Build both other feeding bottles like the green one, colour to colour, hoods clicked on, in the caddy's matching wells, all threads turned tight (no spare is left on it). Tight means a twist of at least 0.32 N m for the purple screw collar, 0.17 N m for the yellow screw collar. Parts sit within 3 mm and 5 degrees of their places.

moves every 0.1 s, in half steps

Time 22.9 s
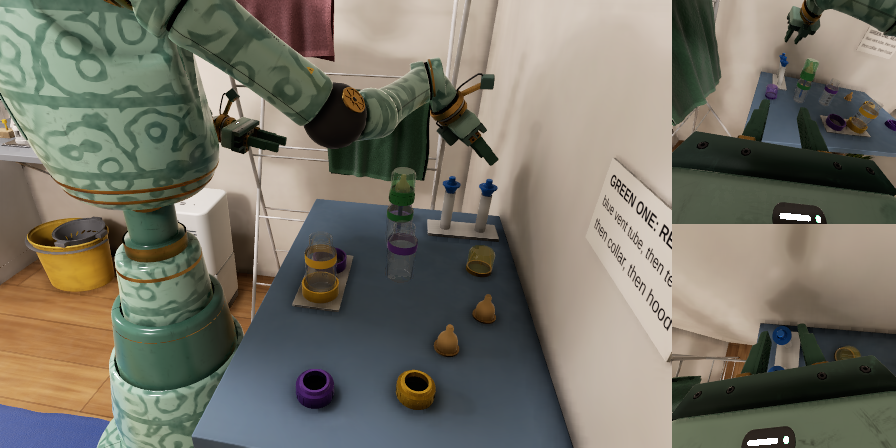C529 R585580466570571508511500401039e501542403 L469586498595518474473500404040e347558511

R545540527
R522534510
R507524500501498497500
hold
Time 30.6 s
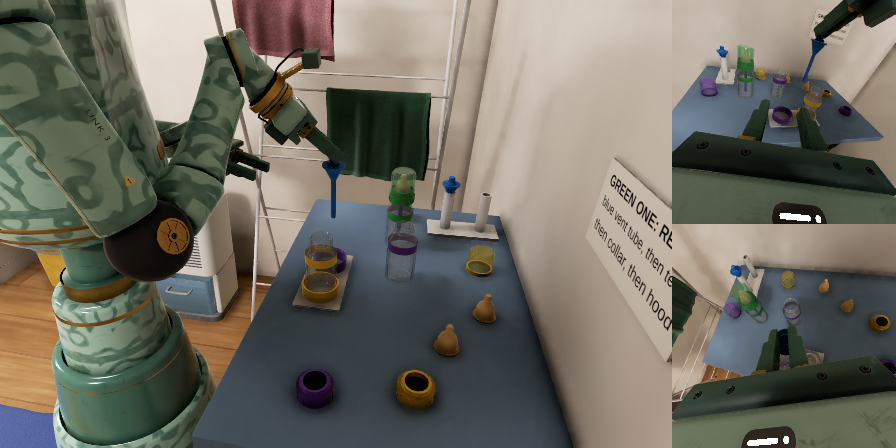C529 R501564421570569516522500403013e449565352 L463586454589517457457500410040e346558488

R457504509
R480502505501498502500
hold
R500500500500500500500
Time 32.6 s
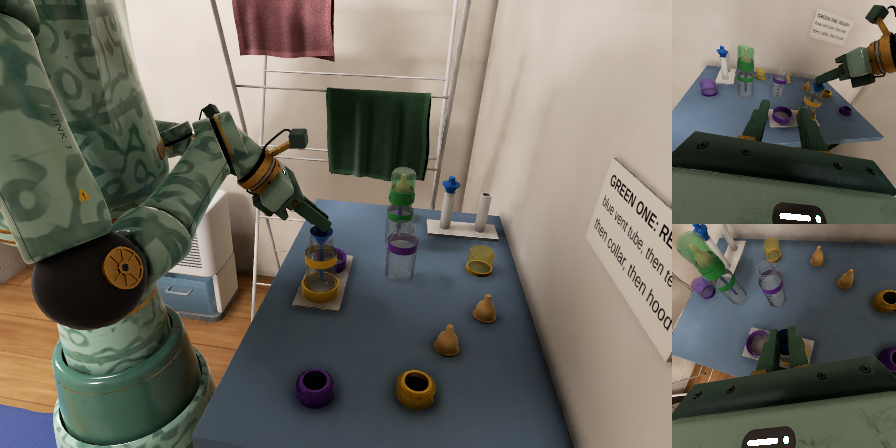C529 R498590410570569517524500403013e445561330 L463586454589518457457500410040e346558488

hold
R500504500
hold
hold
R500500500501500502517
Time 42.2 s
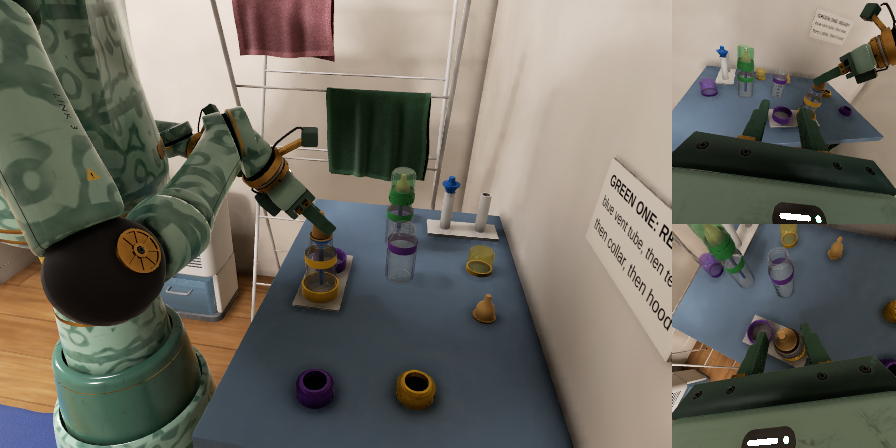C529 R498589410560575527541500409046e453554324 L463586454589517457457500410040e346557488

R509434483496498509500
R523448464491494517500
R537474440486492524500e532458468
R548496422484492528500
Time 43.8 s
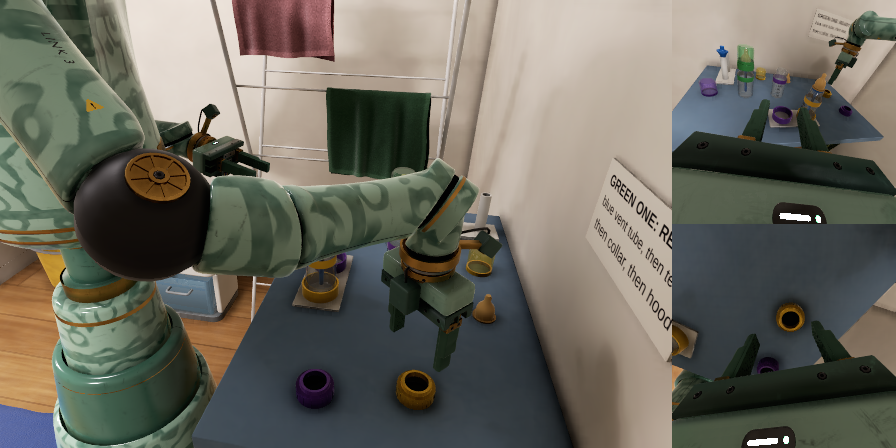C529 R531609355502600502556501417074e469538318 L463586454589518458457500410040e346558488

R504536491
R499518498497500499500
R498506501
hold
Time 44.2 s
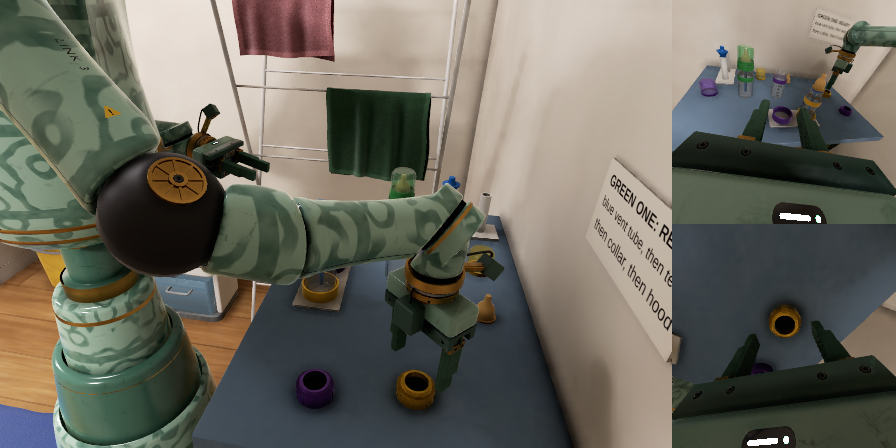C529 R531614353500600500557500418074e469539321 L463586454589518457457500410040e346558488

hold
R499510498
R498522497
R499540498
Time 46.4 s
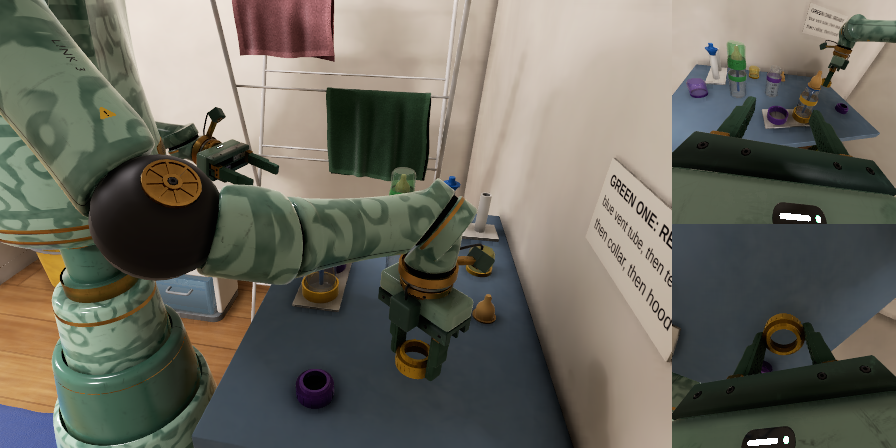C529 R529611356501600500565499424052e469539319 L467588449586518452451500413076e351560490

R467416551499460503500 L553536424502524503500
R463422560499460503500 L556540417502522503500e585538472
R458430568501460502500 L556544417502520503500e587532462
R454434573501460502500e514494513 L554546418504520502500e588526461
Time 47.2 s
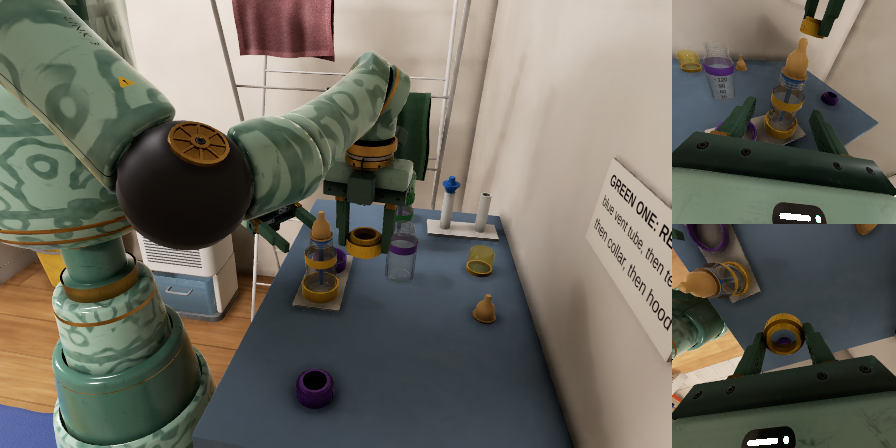C529 R512583384500600500596500472052e475533322 L488605418569522431429500429076e385571477

R446464586500456500500 L506512487501502502500
R446472586500452500500
R451484579501448502500
R458494568501450502500
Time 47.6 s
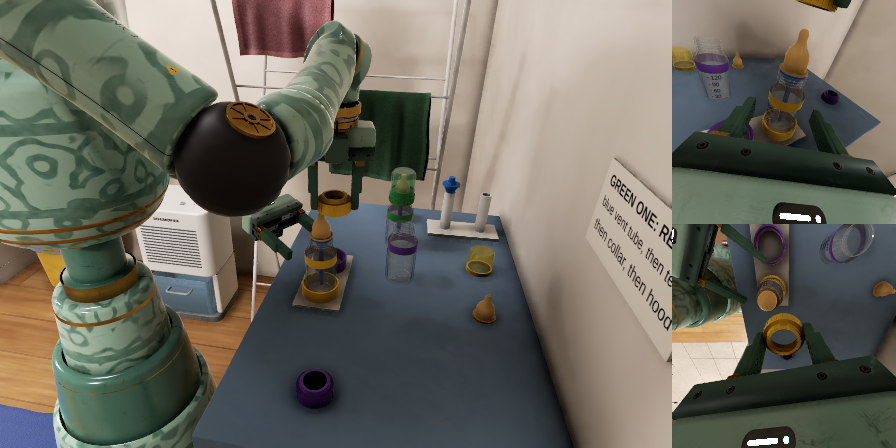C529 R501577402500600499600500507052e481533334 L489607416568522431429500430076e387571476

R471506546501462502500 L500500500
R484514525502476499500
R493512508502490499500
hold
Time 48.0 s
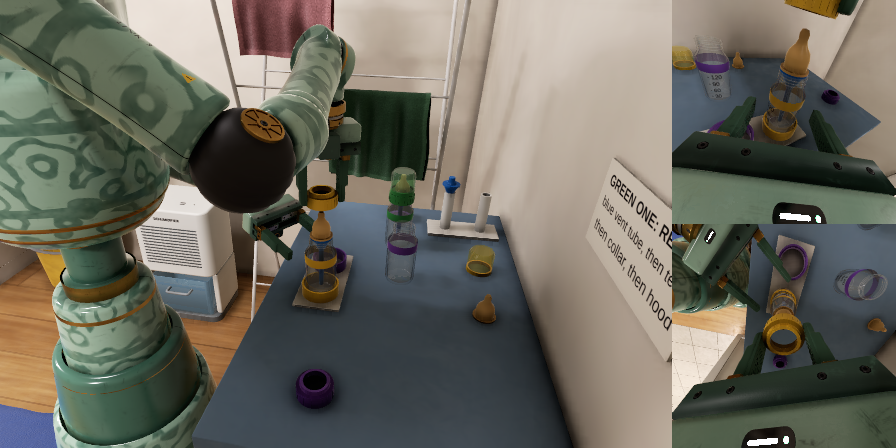C529 R497579409500600500596500527052e480536339 L489607416568523431429500430076e387571476

hold
hold
L507506492
L514512480
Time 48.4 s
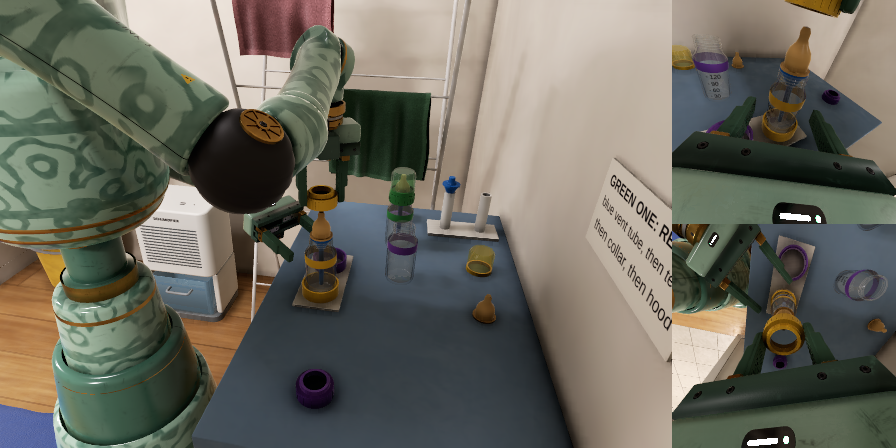C529 R497579409500600500596500527052e480536339 L490608415568523431429500430076e388571475

L525516467
R500502500 L531518462
R498512501 L529514467
R497526502e484522504 L521510476
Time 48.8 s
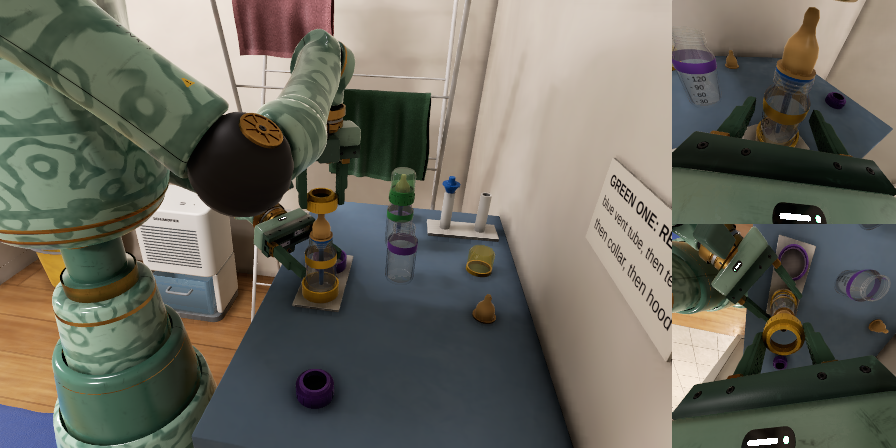C529 R497581409500600500596500527052e480537339 L496611408568522430429500430076e395571468

R497538502e480530505 L511504487e518498495
R497544499e477532504 L502500496500500500468
R499542498
R500534500
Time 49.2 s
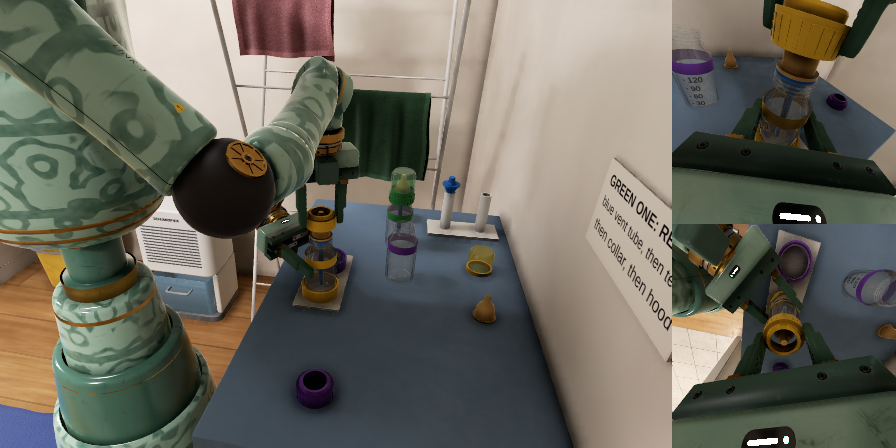C529 R496590409500600500596500527052e475543340 L497612407568522431429500430055e397571467

R498518501
hold
hold
hold
R501502497
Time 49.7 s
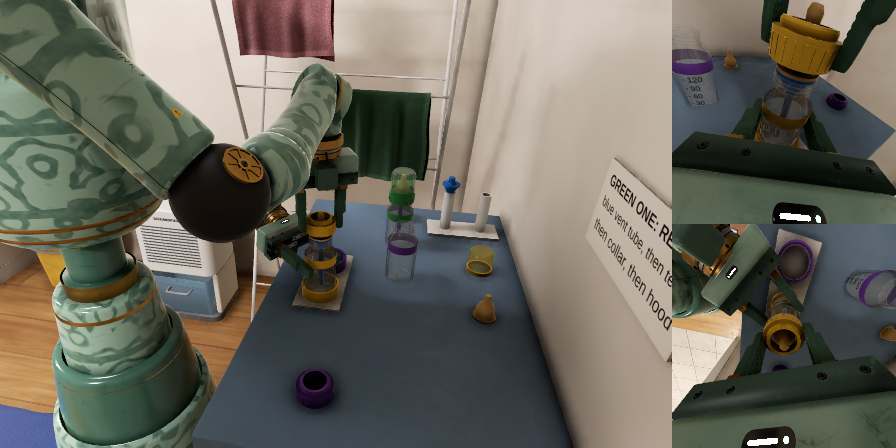C529 R496592409500600500596500527052e474544340 L497612407568522431429500430055e397571467

R501506497
R501510497
R500514500
R500516500
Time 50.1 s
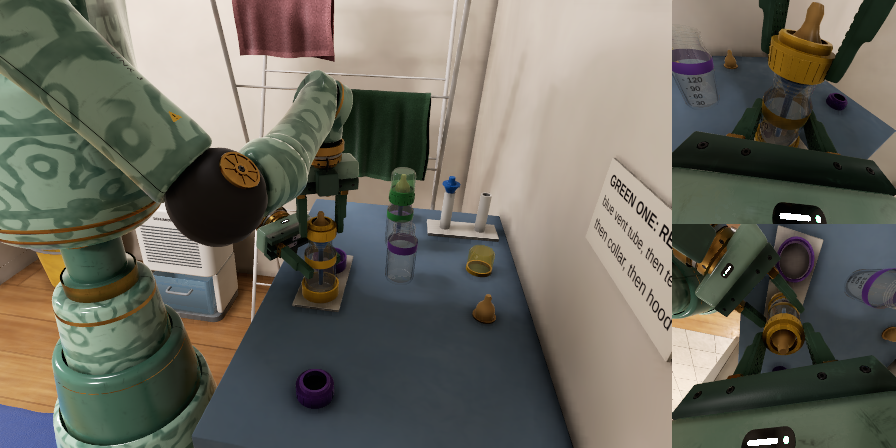C529 R496594409500600500596500527052e473545340 L497612407568522431429500430055e397571467

R500514500
R500508500
hold
hold
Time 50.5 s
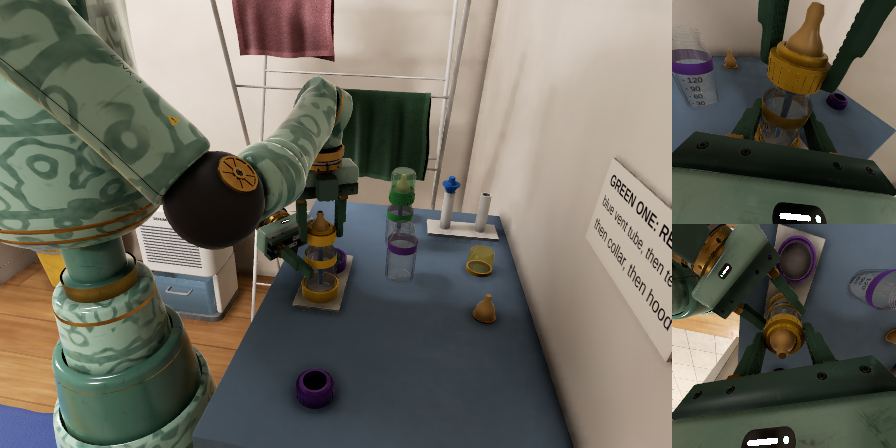C529 R496596409500600500596500527052e473546341 L497612407568522431429500430055e397571467

hold
R499498498500506500500
R500500500500544500500
R500502500499586498500
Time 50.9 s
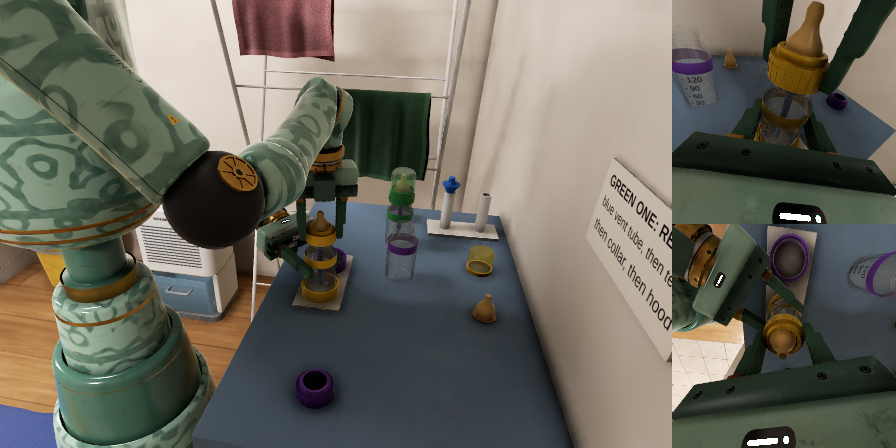C529 R496596409500600500600500506052e473546340 L497612407568523431429500430055e397571467

R500502500499608498500
R502502499499612498500
R502502499500610500500
R502502499500612500500
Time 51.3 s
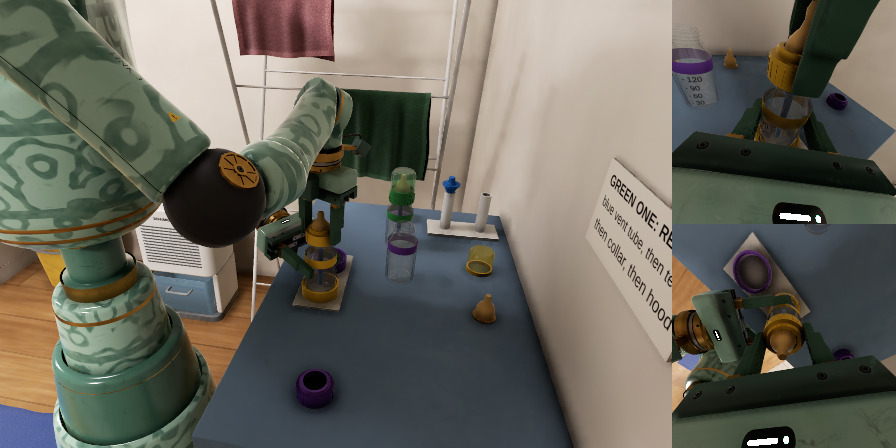C529 R496596409500600501573500431052e473545340 L497612407568523431429500430055e397571467

R502502499497612499500
R502502499497610499500
R502502499498610501500
R502502499498612501500
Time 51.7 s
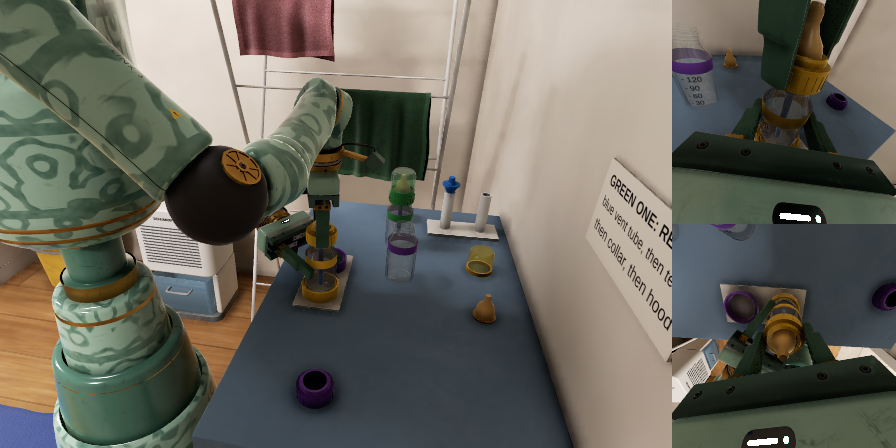C529 R496596409500600500500500400052e474544340 L497612407568523431429499430055e397571467

R502502499498612501500
R501502497497610499500
R501502497497612499500
R501502497498612501500
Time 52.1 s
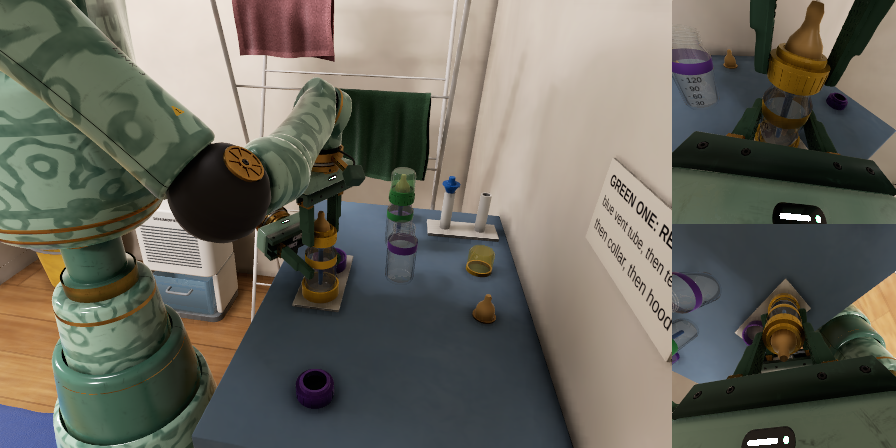C529 R496596409500600500427500432052e474544340 L497612407568523431429500430055e397571467

R501502497498610501500
R499502498498610501500
R499502498498610501500
R499502498500612500500
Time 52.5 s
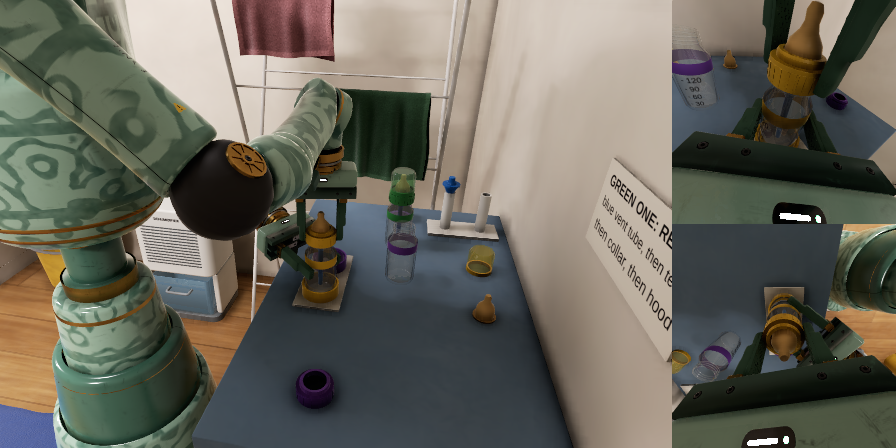C529 R496596409500600500400500507052e475543340 L497612407568523430429500430055e397571467

R499502498500612500500
R499502498498610501500
R499502498498610501500
R499502498500610500500
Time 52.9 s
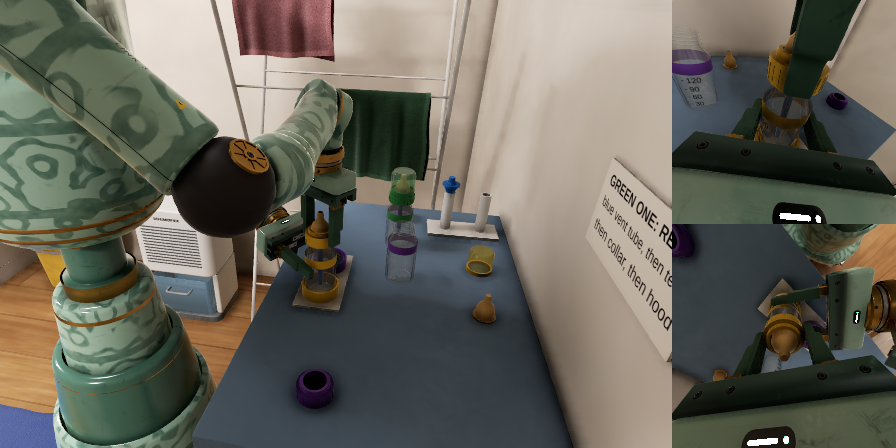C529 R497597409500600500437500578052e476542340 L497612407568522430429500430055e397571467

R499502498500612500500
R499502498500610500500
R500502500500612500500
R500500500499612498500
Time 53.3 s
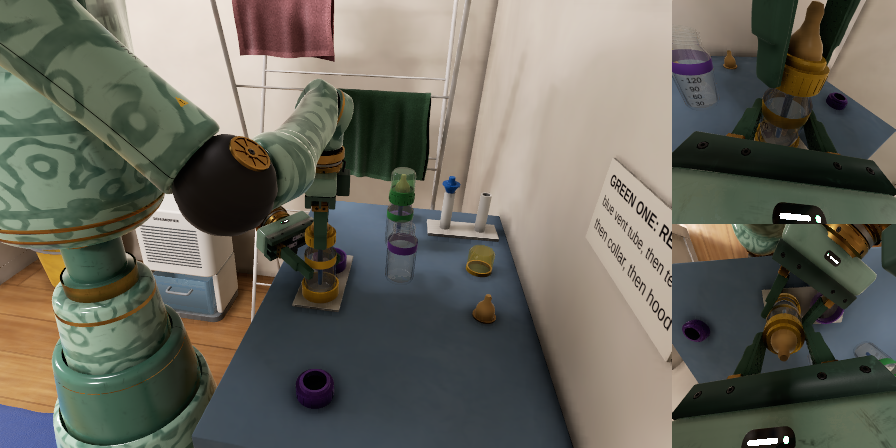C529 R497597409500600500514500599052e476542339 L497612407568522430429500430055e397571467

R500502500499612498500
R499502498499602498500
R499500498499566498500
hold
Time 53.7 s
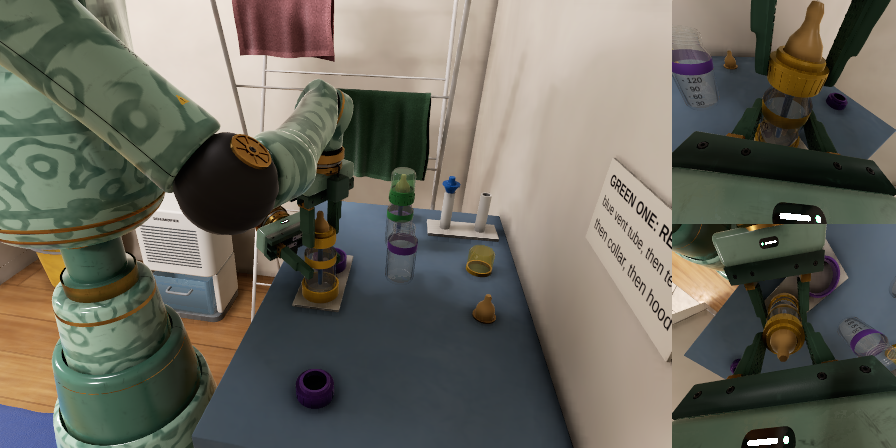C529 R496597409500600500567500574052e476541339 L497612407568522430429500430055e397571467

hold
hold
R500502500500500500511
hold
hold
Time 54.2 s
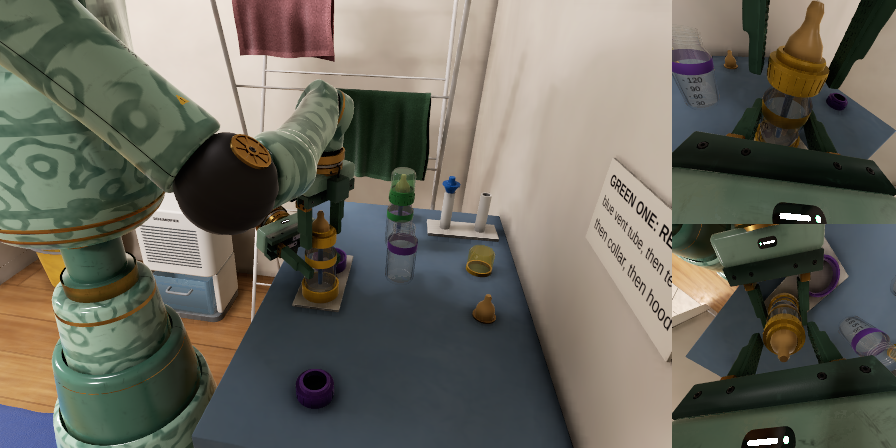C529 R497597409499600500567500574063e476541339 L497612407568522431429500430055e397571467

hold
R498498501499476498500
R498498501502434499500
R500498500502404499500e496504500
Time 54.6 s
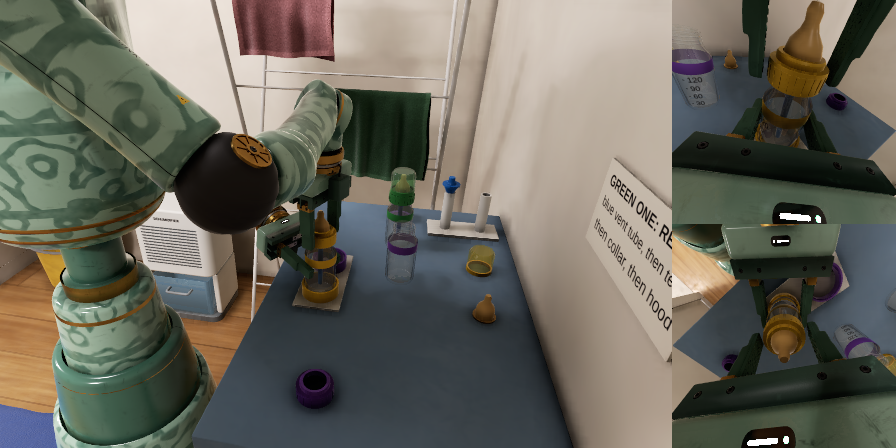C529 R496597409500600500549500587063e477541339 L497612407568522431429500430055e397571467

R499500498500394500500
R498500501500392500500
R500498500502392499500
R500498500502392499500
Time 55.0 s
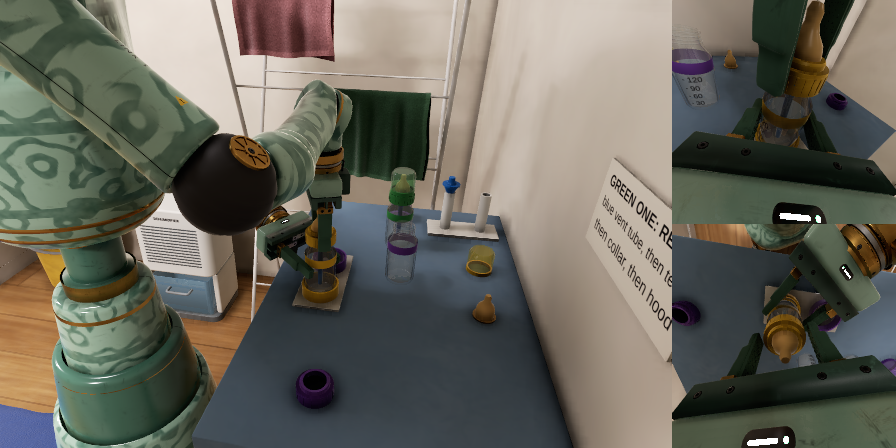C529 R496597409500600500473500596063e476541339 L497612407568522431429500430055e397570467

R500500500500392500500
R500500500500392500500
R498500501501392502500e498504501
R498498501501392502500
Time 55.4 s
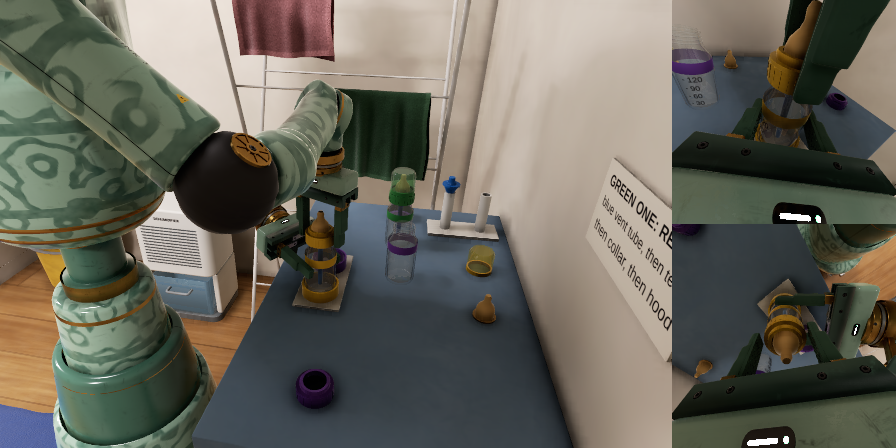C529 R497597409500600500412500548063e476541339 L497612407568522430429500430055e397570467

R498500501502392499500
R500500500502392499500
R499500498502392499500
R499498498502394499500
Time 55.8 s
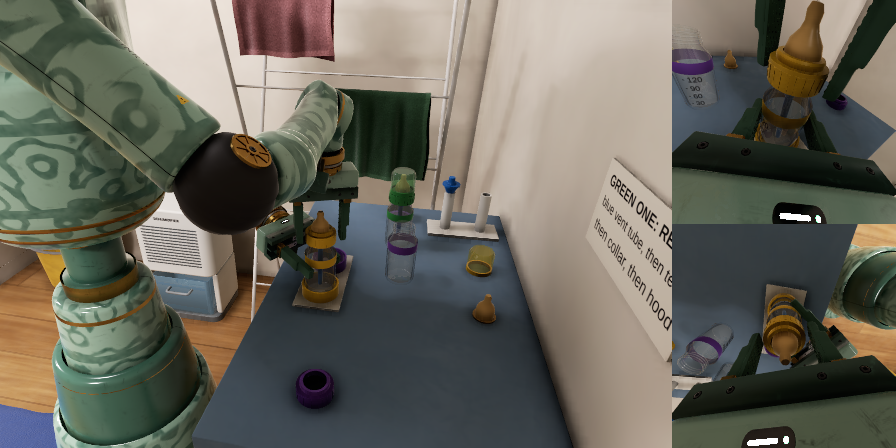C529 R496597409500600501404500471063e476541339 L497612407568522430429500430055e397571467

R500498500500392500500e498504501
R500500500500392500500
R498500501502394499500
R500498500502394499500
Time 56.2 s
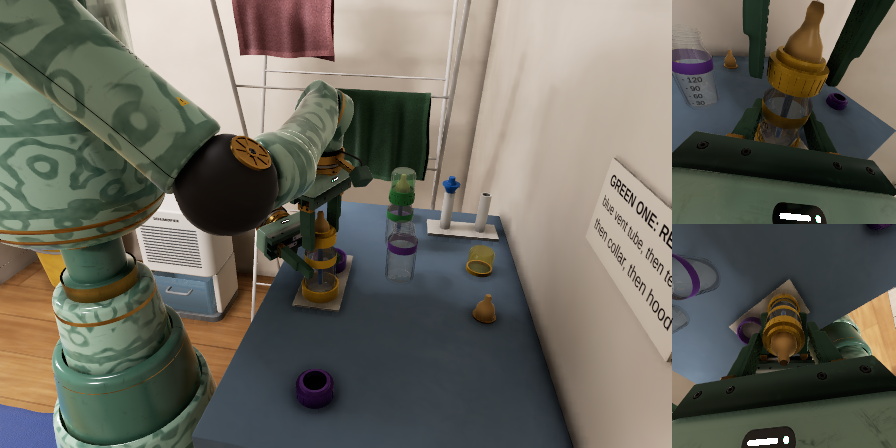C529 R496597409499600500453500411063e476541339 L497612407568522430429500430055e397571467

R500498500502392499500
R500500500500392500500
R499500498500392500500
R500500500502392499500
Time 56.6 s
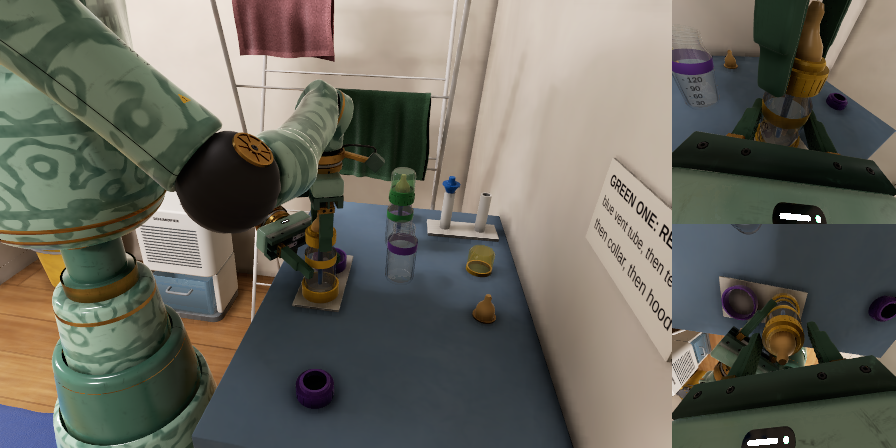C529 R496597409499600500531500405063e477541339 L497612407568522431429500430055e397571467

R500498500503392501500e496504500
R498498501501416502500
R498500501500458500500
hold
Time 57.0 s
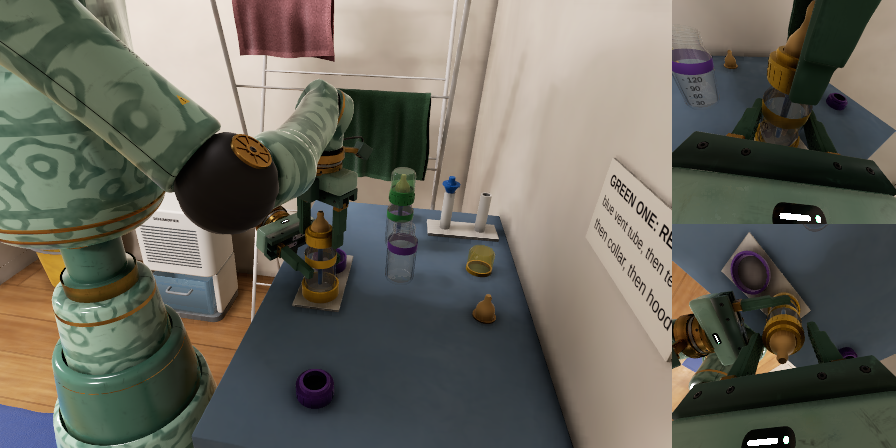C529 R496597409499600500578500437063e476541339 L497612407568522431429500430055e397571467

hold
R499500498500502500484
hold
hold
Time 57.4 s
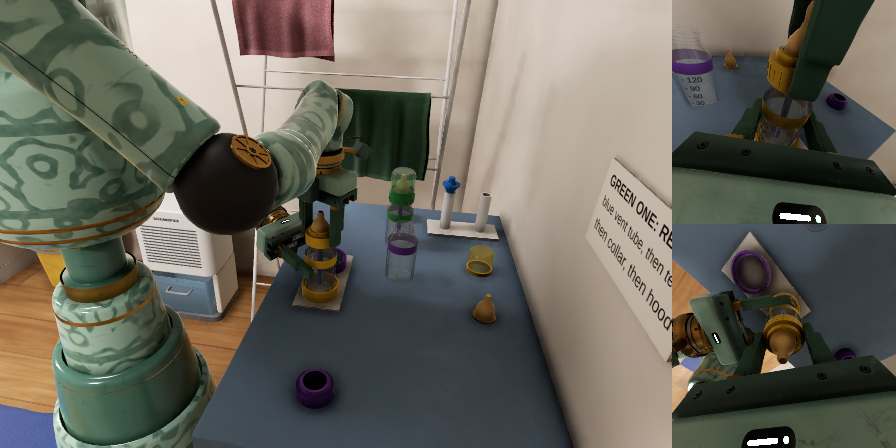C529 R496597409499600500578500437052e476541339 L497612407568522430429500430055e397571467

hold
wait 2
R500500500500522500500
R500500500500562500500
R500502500499592498500
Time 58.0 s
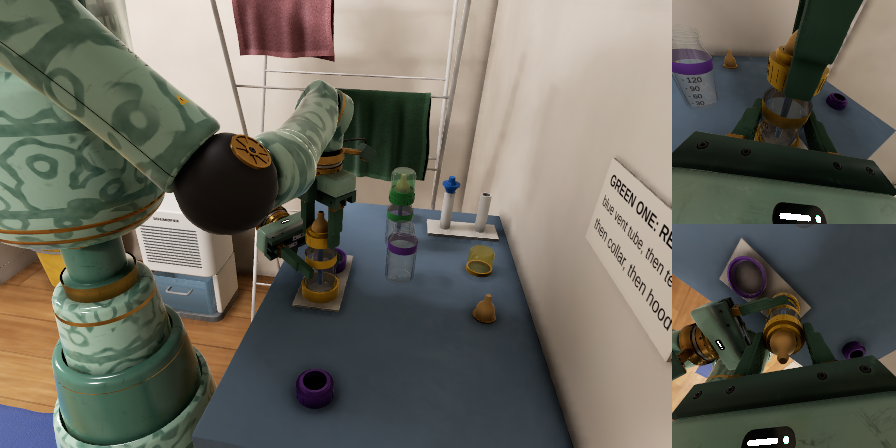C529 R496597409499600500563501423052e476541339 L497612407568523430429500430055e397571467

R500502500497602499500
R500502500498604501500
R500502500499604498500
R500502500499604498500
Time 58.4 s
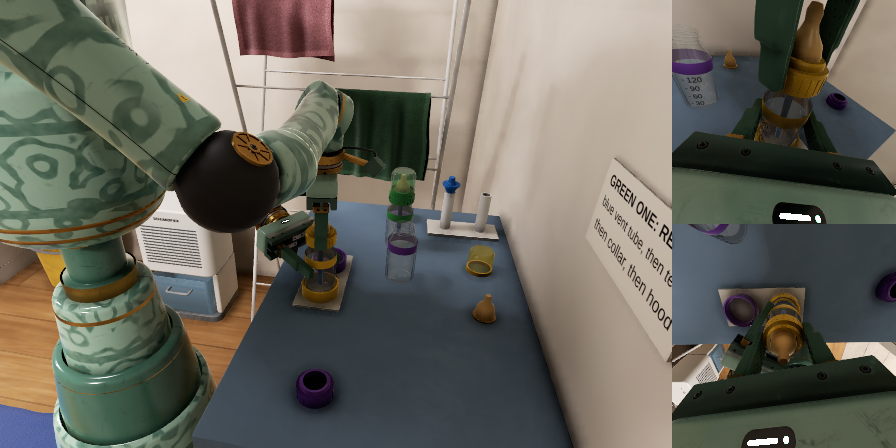C529 R496597409499600500492500400052e477541339 L497612407568522430429500430055e397571467

R502502499498602501500
R502502499498602501500
R500500500497604499500
R499502498497604499500
